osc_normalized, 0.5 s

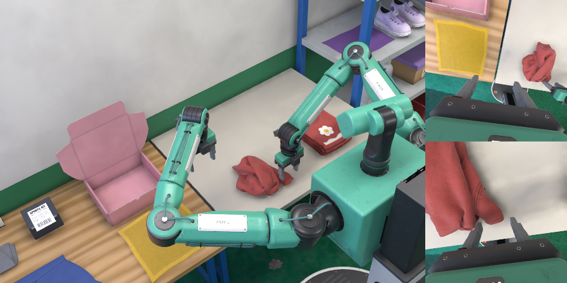R 447 -23 835, 0 0 -100, 2 -100 0, 64. L 519 318 1064, 0 0 -100, 1 -100 0, 80. Base. Camera -510 846 2243, 63 -36 -69, -56 -82 -9

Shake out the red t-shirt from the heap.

[0.003, 0.002, -0.189, 0.000, 0.000, 0.000, -0.16, 0.000, 0.000, 0.000, 0.000, 0.000, 0.000, -0.45, 0.000, 0.000, 0.000]
